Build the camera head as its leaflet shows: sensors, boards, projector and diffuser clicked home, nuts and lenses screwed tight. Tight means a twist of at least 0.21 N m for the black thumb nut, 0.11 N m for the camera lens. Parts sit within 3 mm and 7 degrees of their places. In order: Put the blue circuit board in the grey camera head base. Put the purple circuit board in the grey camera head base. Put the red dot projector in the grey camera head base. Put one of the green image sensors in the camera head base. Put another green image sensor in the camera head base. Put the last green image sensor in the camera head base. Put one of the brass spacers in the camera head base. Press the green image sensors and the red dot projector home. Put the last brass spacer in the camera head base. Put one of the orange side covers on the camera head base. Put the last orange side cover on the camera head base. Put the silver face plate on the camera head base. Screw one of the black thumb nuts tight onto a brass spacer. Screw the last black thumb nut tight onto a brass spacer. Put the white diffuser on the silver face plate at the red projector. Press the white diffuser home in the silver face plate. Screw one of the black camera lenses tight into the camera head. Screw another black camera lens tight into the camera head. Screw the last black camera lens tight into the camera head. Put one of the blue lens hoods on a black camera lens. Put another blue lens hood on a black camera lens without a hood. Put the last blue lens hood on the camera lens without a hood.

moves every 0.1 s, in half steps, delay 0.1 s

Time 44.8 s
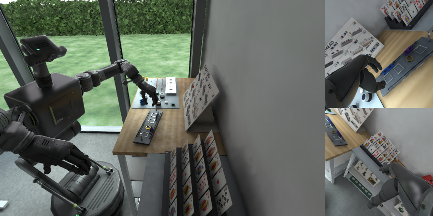C533 R423603331501600500599499515096t515488623i521606624m504606625r487607622l472604602e349608301 L476634476507600497410507543033t515478624i524429625m506429625r490459565l479461559e416603558

L491496614502506504500
L491504614502508504500
L491510614502508504500e406500530
L490514612502508504500e415502521
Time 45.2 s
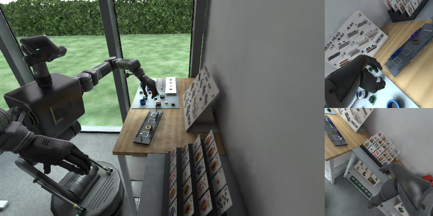C533 R423603331501600500599499515096t515488623i521606624m504606625r487607622l472604602e349608301 L474635499504600498412504547034t515478624i524429625m506429625r490460566l478461560e396601566

L491516612501506502500e423506515
L491516612501506502500e433498508
L490516612502508504500e443500506
L491516614503508503500e455502503
